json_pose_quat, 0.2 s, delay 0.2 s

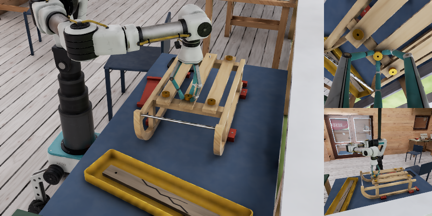R 602 -264 190, 0 0 -100, 96 27 0, 28, tips 0 -20 200, 18 10 199, -18 11 200. Base. Camera 795 -1445 907, -20 82 -54, 97 24 1
{"arm": {"position": [0.602, -0.264, 0.190], "rotation": [0.001, -0.604, -0.797, -0.001], "gripper": 0.028, "thumb": [0.000, -0.020, 0.200], "index": [0.018, 0.010, 0.199], "middle": [-0.018, 0.011, 0.200]}, "base": [0.000, 0.000, 0.000]}

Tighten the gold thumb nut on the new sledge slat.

{"arm": {"rotation": [-0.001, -0.741, -0.671, 0.002], "gripper": 0.009, "thumb": [0.000, -0.002, 0.193], "index": [-0.004, -0.002, 0.191], "middle": [0.004, -0.003, 0.191]}}
